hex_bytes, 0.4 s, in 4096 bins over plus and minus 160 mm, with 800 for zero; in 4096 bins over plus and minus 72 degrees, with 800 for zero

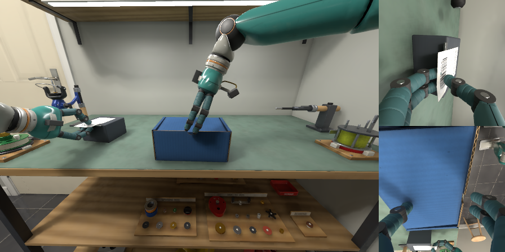R 10 114 358, -38 92 0, -4 -2 -100, 92, tips 0 -56 146, 12 53 147, -12 53 147. L -368 152 424, 16 40 90, 7 -92 39, 4, tips 0 11 145, 12 -9 146, -12 -10 145. Base. Head 0 20. Camera 1011, 0 34 94, 100 0 0

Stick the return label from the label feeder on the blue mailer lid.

8008008008008008006758008177F7800800800800800800800800800800800800CDC80081C8018007D98028007E6802800800800800800
